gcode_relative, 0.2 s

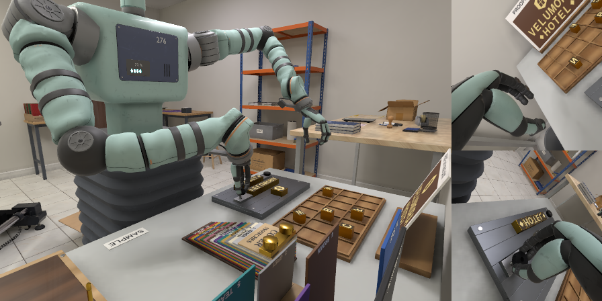R 322 95 50, 0 0 -100, -34 94 0, 17, tips 12 26 104, 17 56 105, 3 55 105. L 385 425 143, 0 0 -100, -100 0 0, 34, tips 13 -16 105, 20 -63 105, 5 -63 106. Base. Camera 714 -420 303, -64 74 -22, 76 65 0

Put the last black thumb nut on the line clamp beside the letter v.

T1 G91 G1 X-0.3 Y-1.0 Z-2.1 A0.0 B0.0 C0.0 S2.3
T2 G91 G1 X0.0 Y0.0 Z0.0 A0.0 B0.0 C0.0 S34.6
